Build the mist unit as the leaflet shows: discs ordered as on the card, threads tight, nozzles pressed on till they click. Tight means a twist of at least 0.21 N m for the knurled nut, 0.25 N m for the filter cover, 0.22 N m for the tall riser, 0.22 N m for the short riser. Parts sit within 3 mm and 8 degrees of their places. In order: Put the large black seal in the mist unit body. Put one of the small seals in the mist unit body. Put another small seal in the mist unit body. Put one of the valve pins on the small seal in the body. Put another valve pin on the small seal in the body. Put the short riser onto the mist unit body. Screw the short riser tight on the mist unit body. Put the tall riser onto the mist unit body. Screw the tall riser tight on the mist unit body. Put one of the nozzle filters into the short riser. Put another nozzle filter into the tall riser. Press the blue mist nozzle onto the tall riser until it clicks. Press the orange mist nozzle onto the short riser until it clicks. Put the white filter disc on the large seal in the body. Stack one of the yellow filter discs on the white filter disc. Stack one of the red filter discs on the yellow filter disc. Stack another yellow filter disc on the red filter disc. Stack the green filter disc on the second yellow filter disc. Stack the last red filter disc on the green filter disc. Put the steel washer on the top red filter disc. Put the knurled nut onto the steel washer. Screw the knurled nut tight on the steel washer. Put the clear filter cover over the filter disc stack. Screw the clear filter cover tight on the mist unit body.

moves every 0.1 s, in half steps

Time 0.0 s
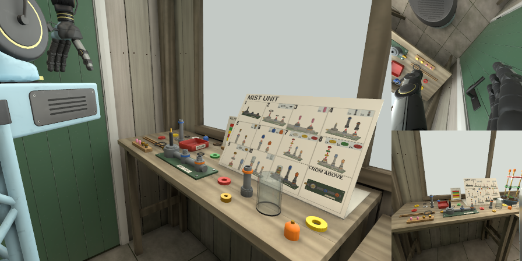C514 R364483487500600500404500529152t500408676i530590678m500590678r470590678e409360395

hold
Ri500503499r500503499
Ri500513494r500513494
Ri500520490r500520490
Ri500528483r500528483
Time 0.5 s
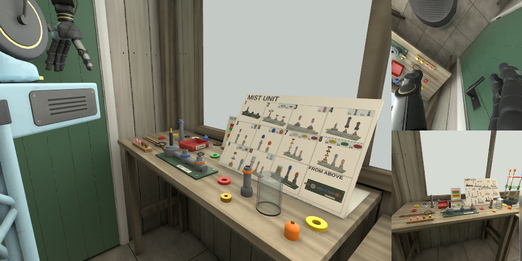C514 R364483487500600500404500529152t500408676i530605671m500590678r470605671e409360395

Ri500522485r500522485
Ri500512491r500512491
Ri500506494r500506494
hold
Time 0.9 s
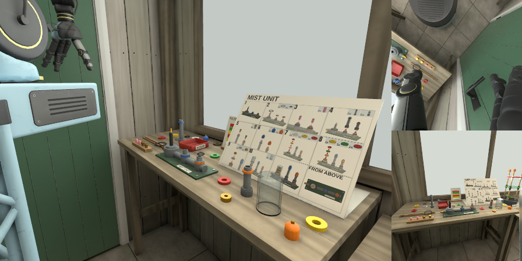C514 R364483487500600500404500529152t500407676i530622660m500590678r470622660e409360395

hold
R506496502t500504500m500497500
R514492502t500507500m500493500
R526498503500498500500t500510500m500490500
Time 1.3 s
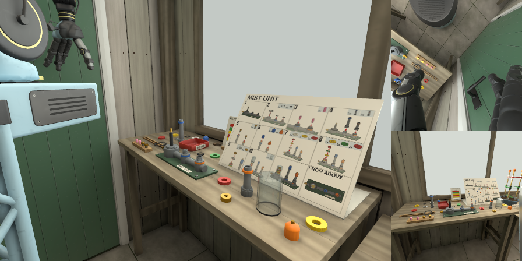C514 R366482488500600500404500528149t500413676i530619662m500585679r470619662e409360395

R538512506499496502500t500510500m500490500
R546524508501494502500t500510499m500490499
R549526509501492502500t500508499m500490499
R548524506501490502500t500507499m500489499
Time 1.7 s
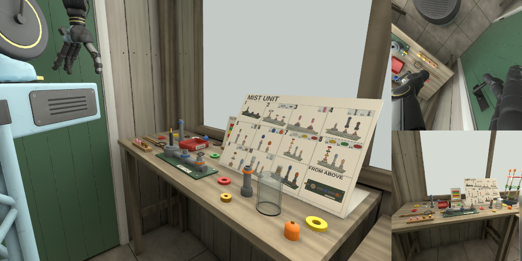C514 R376486489498600501403498523124t500424676i530619662m500571678r470619662e413360395

R548526506501490502500t500506500m500489500
R548528506499490504500t500507500m500489500
R548526506501488504500t500507500m500489500
R549526509501488502500t500508500m500489500
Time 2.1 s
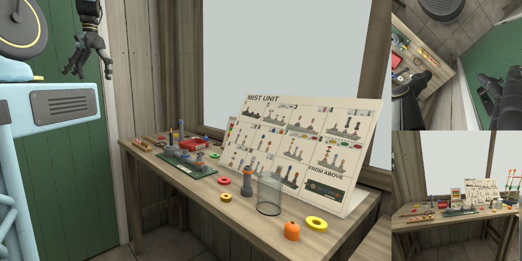C514 R386492491495600501401495515104t500431676i530619662m500558678r470619662e417361397

R547524508501488502500t500509500m500489500
R546524508501488504500t500509500m500488498
R548526506501488504500t500509500m500488493
R548526506501488504500t500509500m500488488
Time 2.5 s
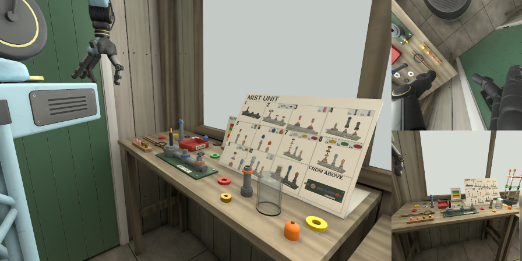C514 R396498493492600501400492505079t500440676i530619662m500543673r470619662e423363400

R547526508499486504500t500509500m500489485
R546528508499486504500t500509500m500490489
R546530506501486504500t500510496m500491494
R546530506501486502500t500511491m500490498
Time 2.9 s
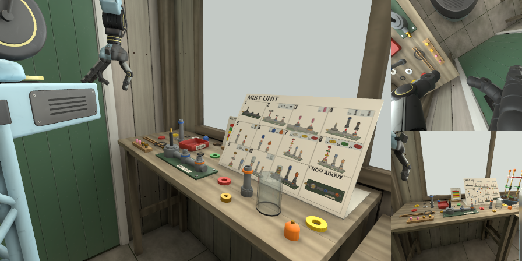C514 R406504494489599500401489495055t500452674i530619662m500530660r470619662e430366404

R546530508501486502500t500511486m500490499
R543532509499486504500t500510485m500489500
R542534507499488504500t500510489m500495500
R540534506501488504500t500509494m500495500
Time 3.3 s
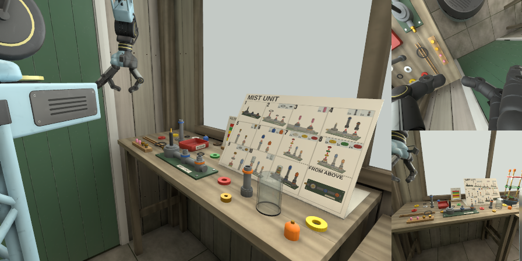C514 R416511496486599498402486485031t500466658i530619662m500520660r470619662e438370408

R540536506501486504500t500507499
R540536506499486504500t500506501m500498500
R540538506499486504500t500506501
R528528503499490504500t500506500
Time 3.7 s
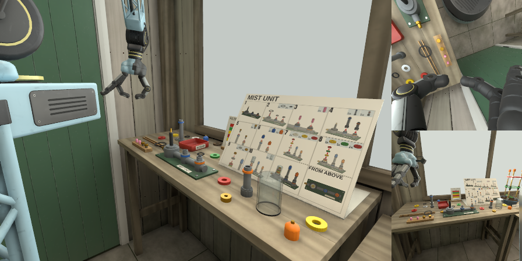C514 R424519497483598496405483474021t500473658i530619662m500518660r470619662e447376413

R512512501t500506500
Rt500505500
R498500499501500498500t500505500
Rt500501499i500505495m500497499r500505495
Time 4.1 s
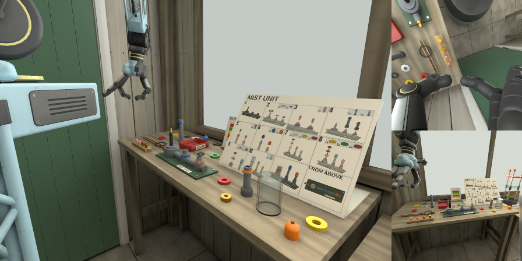C514 R425520497483598495405483473016t500478658i530619662m500518660r470619662e448377414

Rt500500499m500500501
R510510503499496502500t500500499m500499500
R524526504499490502500t500502500i500505496m500501500r500505496
R533540507499488504500m500501500
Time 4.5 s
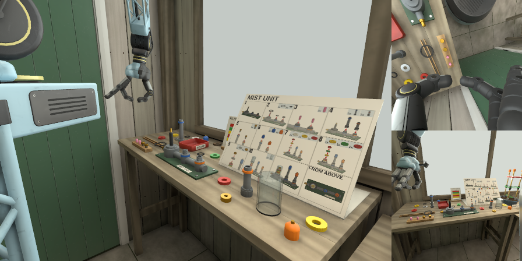C514 R428524498482598494407481469014t500479657i530620661m500517660r470620661e451380415

R532546504499488504500
R528546503499486504500i500504496r500504496
R528546505499486504500
R528546505499488504500
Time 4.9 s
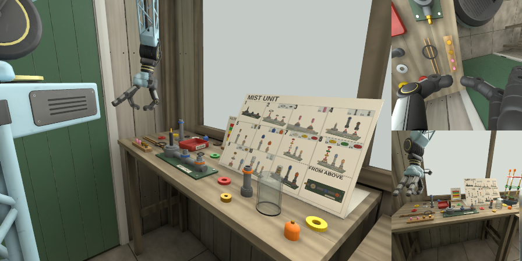C514 R434534499480598491411478460014t500480657i530622660m500517660r470622660e459388421

R524548504499488504500i500504496r500504496
R522550504499488502500i500503497r500503497
R522550504499488502500
R520548503499490502500
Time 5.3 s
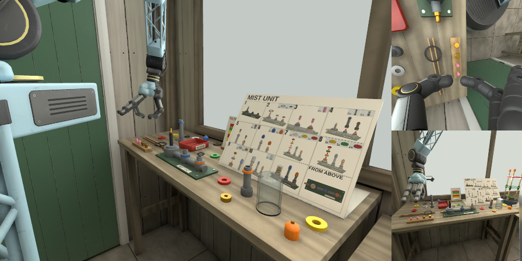C514 R439545500478597488416475452014t500480657i530621661m500517660r470621661e465397426

R520550503499490502500
R520550503499490502500i500503497r500503497
R522550504497490503500
R520550503499492502500
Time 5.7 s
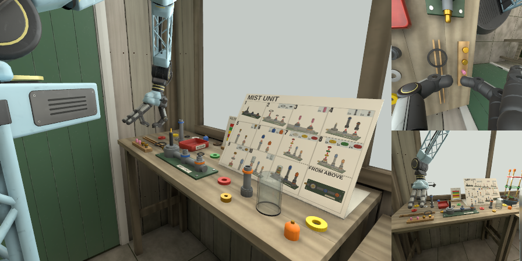C514 R444556501477596485420473446014t500480657i530619662m500517660r470619662e471406431

R519550505500494500500i500503497r500503497
R518548503500496500500
R516546502i500503497r500503497
R512538501i500507494r500507494
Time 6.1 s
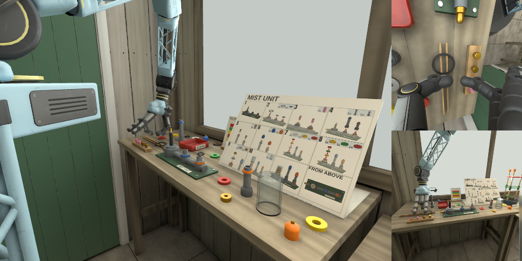C514 R447566501477596484422472445014t500480657i530618663m500517660r470618663e474415435

R504528501i500507494r500507494
R500516500i500508493r500508493
Ri500503497r500503497
hold
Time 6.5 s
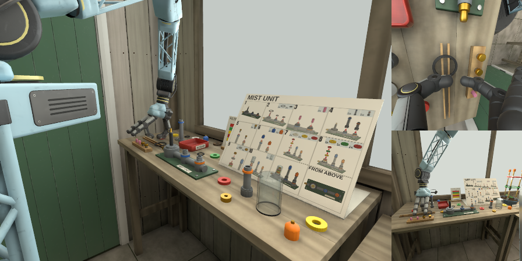C514 R448569501477596484422472445014t500480657i530625657m500517660r470625657e475417436

hold
R500500500
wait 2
R505496495503530495500
R512492493505560489500
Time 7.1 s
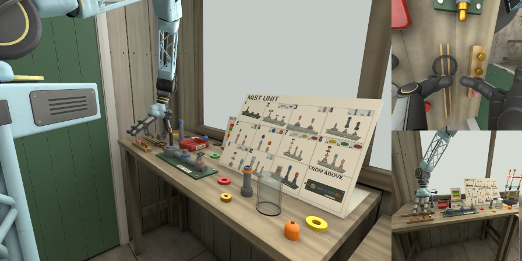C514 R448569501478597487417474451014t500480657i530625657m500517660r470625657e474415435

R513490489504580486500e453440490
R513496489502592484500
R513498491501592482500
R513496491499588481500
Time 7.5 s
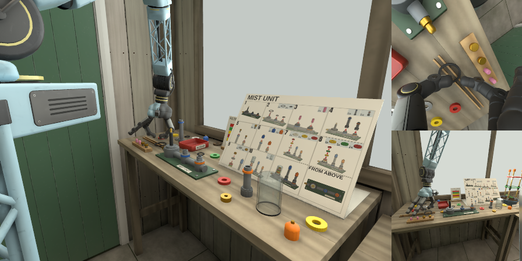C514 R451568499486599501402486513014t500480657i530625657m500517660r470625657e461404435

R515498491494588482500
R515500491492588483500
R517500492491574485500
R524502488494546490500
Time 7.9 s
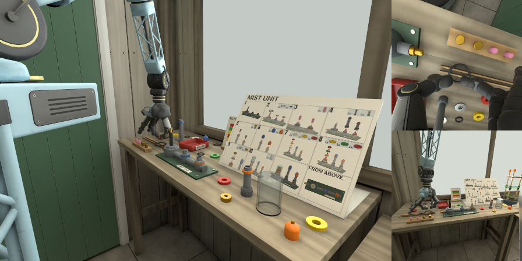C514 R455568498498600502428497569014t500480657i530625657m500517660r470625657e442399441

R526506486495522495500
R517514490
R502516499
R498510499500498500500
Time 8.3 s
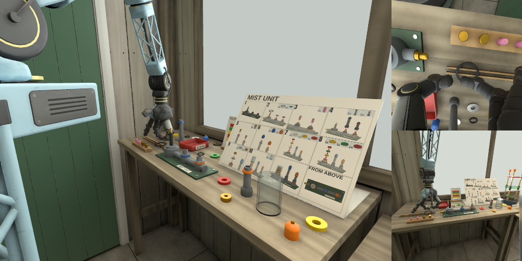C514 R458570496500600500435500576014t500480657i530625657m500517660r470625657e440401442

hold
hold
hold
hold
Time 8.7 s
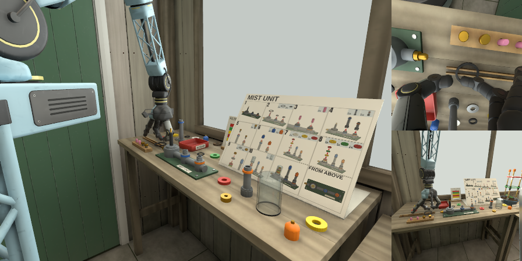C514 R458570496500600500435500576014t500480657i530625657m500517660r470625657e440401442

hold
R500512500500504500500
R498524499500508500500
R498528499500508500500
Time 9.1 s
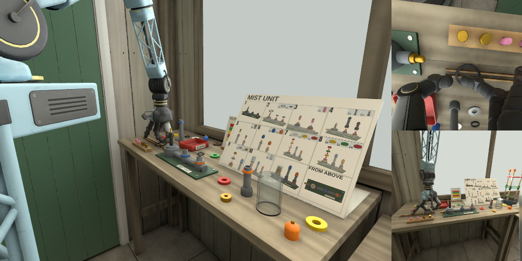C514 R458574496500600500438500578014t500480657i530625657m500517660r470625657e440403444

R500524500
R500520500500502500500
R500514500
R500506500
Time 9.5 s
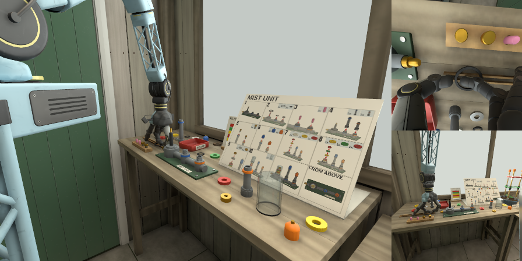C514 R458577496500600500439500579013t500480657i530625657m500517659r470625657e441406446

hold
Rt500500501
hold
Rt500501501m500499501
Rt500504501m500496501
hold
Rt500504500m500496500
Rt500504500m500495500
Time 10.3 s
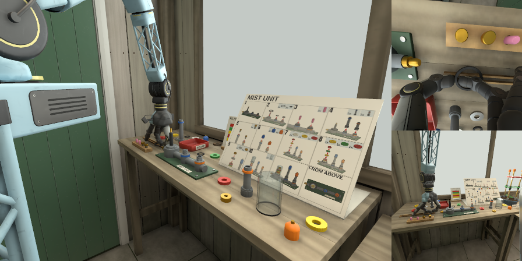C514 R458577496500600500439500579006t500484657i530625657m500513660r470625657e441406446

hold
Rt500503501m500496501
Rt500503501m500496501
Rt500499500m500499500
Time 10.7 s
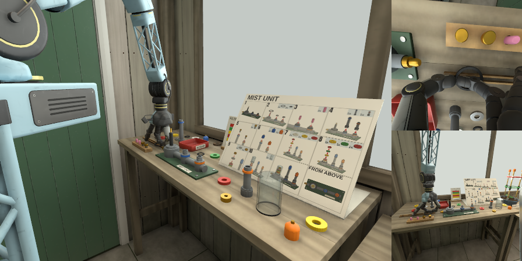C514 R458577496500600500439500579000t500487658i530625657m500510660r470625657e441406446

Rt500500499i500496504m500497498r500496504
Rt500501498i500493506m500496497r500493506
Rt500502499i500493506m500495498r500493506
Ri500492506r500492506
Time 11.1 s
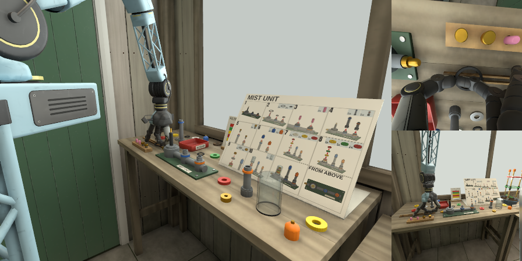C514 R458577496500600500439500579000t500486657i530619662m500509659r470619662e441406446

Ri500492506r500492506
Ri500492506r500492506
R501500498i500492505r500492505
R501488498i500493504r500493504
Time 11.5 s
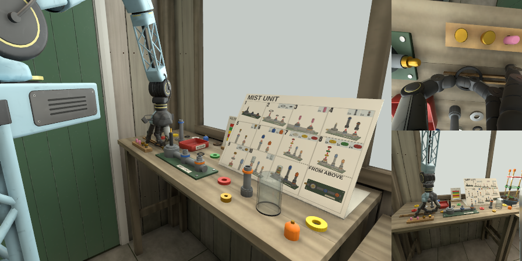C514 R458577496500600500439500579000t500486657i530611668m500509660r470611668e441406446

R503472495
R510448484497500503500t500503499i500494503r500494504
R520430470494502507500i500494503r500494503e516450455
R529416454491502510500e524442442
